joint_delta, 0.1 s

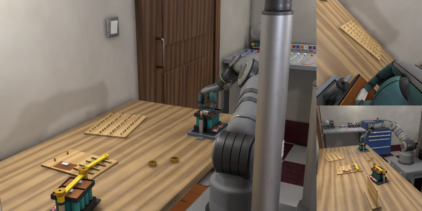R joints 87 52 34 56 15 64 -73, 363 -470 91, 8 5 -100, 100 2 9, 11, tips 13 22 104, 13 55 106, 5 38 53. Torso joints 461. Base. Camera -253 848 573, 51 -81 -30, -85 -53 -3

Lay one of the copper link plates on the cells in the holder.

R493470490540482463499489t501509498i501492498m500500500 B500500500
